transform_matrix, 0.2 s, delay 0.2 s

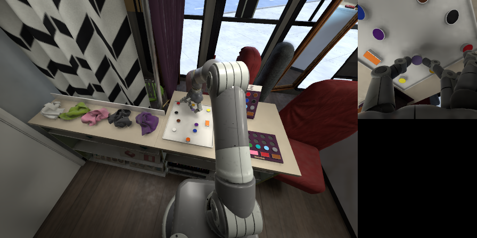R 688 123 64, 2 1 -100, 73 68 2, 26, tips 0 -27 176, 30 114 165, 0 23 178, -30 118 163. Base. Camera 15 165 771, 62 6 -78, 10 -99 0
matrix: -0.683 0.730 0.020 0.688 0.731 0.683 0.015 0.123 -0.003 0.025 -1.000 0.064; gripper: 0.026; thumb: 0.000 -0.027 0.176; index: 0.030 0.114 0.165; middle: 0.000 0.023 0.178; ring: -0.030 0.118 0.163
base: 0.000 0.000 0.000

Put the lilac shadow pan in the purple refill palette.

matrix: -0.680 0.734 0.013 0.642 0.734 0.679 0.014 0.034 0.002 0.020 -1.000 0.066; gripper: 0.011; thumb: 0.000 -0.024 0.175; index: 0.030 0.113 0.165; middle: 0.000 0.019 0.177; ring: -0.030 0.113 0.166
